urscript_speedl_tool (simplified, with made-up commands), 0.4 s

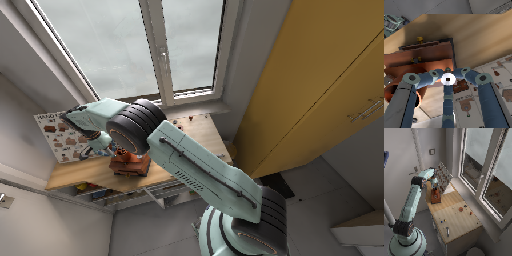R -418 587 331, 1 100 -2, -73 2 68, 21, tips 0 -18 146, 16 10 146, -16 10 146. Base. Camera 733, 0 76 65, 100 0 0

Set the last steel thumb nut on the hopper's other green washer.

speedl(in_tool([-0.008, 0.005, 0.014, 0.00, 0.00, 0.00]), a=5)
rq_move(244)
set_thumb([0.000, 0.000, 0.000])
set_index([0.000, 0.000, 0.000])
set_middle([0.000, 0.000, 0.000])
set_base([0.000, 0.000, 0.000])
